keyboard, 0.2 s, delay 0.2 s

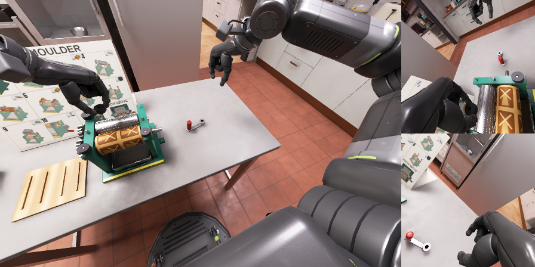R 75 254 430, 0 100 -1, -55 1 84, 21, tips 15 22 124, 15 72 125, 6 44 74, -10 40 66, -21 39 59. L -261 266 276, 0 100 -1, -49 -1 -87, 11, tips 15 -29 124, 16 -65 126, 7 -45 63, -10 -43 56, -22 -42 51. Base. Camera 1265, 5 80 60, 100 -6 0

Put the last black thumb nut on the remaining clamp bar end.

R> x1 L> d25 f4 w25 q1 x11
